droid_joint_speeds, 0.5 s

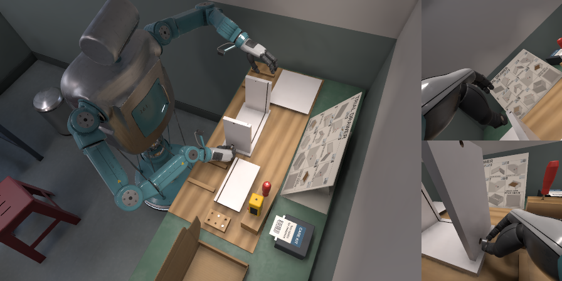R joints 56 30 -83 105 10 -41 112, 479 40 60, 1 72 -69, 100 -1 1, 3, tips 15 32 125, 16 56 127, 6 44 65. L joints 35 72 -16 131 44 -57 43, 519 305 305, 49 -9 -87, -85 15 -50, 66, tips 15 -6 125, 21 -87 125, 4 -87 125. Torso joints 306. Base. Camera 790 -505 1172, -32 42 -85, 89 45 -11

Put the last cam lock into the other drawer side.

[-0.20, 0.03, 0.14, -0.10, -0.11, 0.36, 0.12, 1.00, 0.000, 0.000, 0.000, 0.000, 0.000, 0.000, 0.000, 0.000, 0.000, 0.00, 0.00, 0.00, 0.00, 0.00, 0.00, 0.00, 0.31, 0.000, 0.000, 0.000, 0.000, 0.000, 0.000, 0.000, 0.000, 0.000, 0.000, 0.000, 0.000, 0.000]
